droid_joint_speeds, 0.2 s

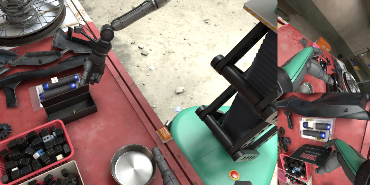R joints 16 26 -9 56 58 -37 99, 550 -345 89, 71 62 -34, -1 -48 -88, 85, tips 15 -3 125, 24 96 126, 6 96 126, -10 40 63, -22 40 57. L joints 14 22 -6 89 88 -40 24, 574 137 359, 18 -97 -14, -97 -20 13, 96, tips 15 12 123, 21 -106 124, 4 -106 125, -13 -107 122, -28 -104 102. Torso joints 278. Camera 652 301 841, -29 -54 -79, -88 47 0

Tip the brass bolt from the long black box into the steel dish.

[-0.23, -0.13, -0.19, 0.55, -2.02, 0.09, 1.39, 0.09, 0.000, 0.000, 0.000, 0.000, 0.000, 0.000, 0.000, 0.000, 0.000, 0.000, -0.002, 0.009, -0.001, 0.000, 0.006, 0.00, 0.00, 0.00, -0.01, 0.00, 0.00, 0.00, 0.00, 0.000, 0.000, 0.000, 0.000, 0.000, 0.000, 0.000, 0.000, 0.000, 0.000, 0.000, 0.000, 0.000, 0.000, 0.000, 0.000]
